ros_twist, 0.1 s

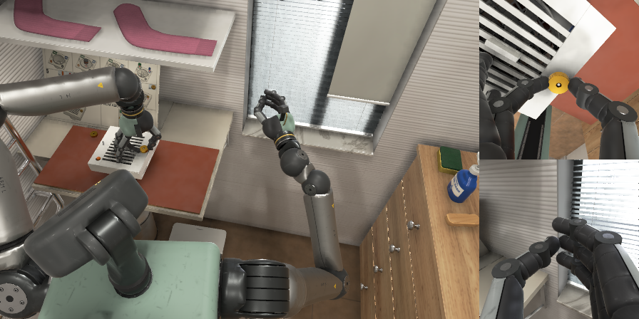R 635 -261 230, 95 30 10, 30 -95 7, 0, tips 0 -8 144, 23 2 146, 0 6 147, -23 2 146. L 523 103 124, 1 0 -100, 35 -94 0, 19, tips 0 19 145, 23 -78 145, 0 -18 146, -23 -77 145. Base. Camera -184 -181 944, 63 -1 -77, 2 -100 2

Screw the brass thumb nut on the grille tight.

right_twist: {linear: {x: 0.000, y: 0.000, z: 0.000}, angular: {x: 0.00, y: 0.00, z: 0.00}}
right_gripper: {position: 0.000}
right_thumb: {thumb_x: 0.000, thumb_y: 0.000, thumb_z: 0.000}
right_index: {index_x: 0.000, index_y: 0.000, index_z: 0.000}
right_middle: {middle_x: 0.000, middle_y: 0.000, middle_z: 0.000}
right_ring: {ring_x: 0.000, ring_y: 0.000, ring_z: 0.000}
left_twist: {linear: {x: 0.000, y: 0.000, z: 0.000}, angular: {x: 0.02, y: 0.02, z: 0.06}}
left_gripper: {position: 0.005}
left_thumb: {thumb_x: 0.000, thumb_y: 0.050, thumb_z: 0.010}
left_index: {index_x: 0.000, index_y: 0.000, index_z: 0.000}
left_middle: {middle_x: 0.000, middle_y: -0.080, middle_z: 0.030}
left_ring: {ring_x: 0.000, ring_y: 0.000, ring_z: 0.000}
cmd_vel: {linear: {x: 0.000, y: 0.000}, angular: {z: 0.00}}
